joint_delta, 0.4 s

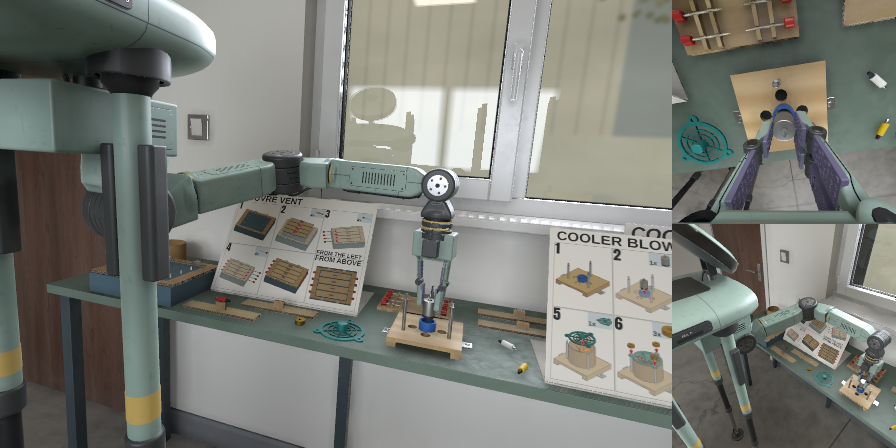R joints 14 101 93 82 78 88 -87, 557 -483 828, 0 0 -100, -16 -99 0, 26. Torso joints 589. Base. Camera -302 -538 1114, 94 30 -16, 32 -95 6

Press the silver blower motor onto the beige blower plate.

R504494508498505497500492 B500500500
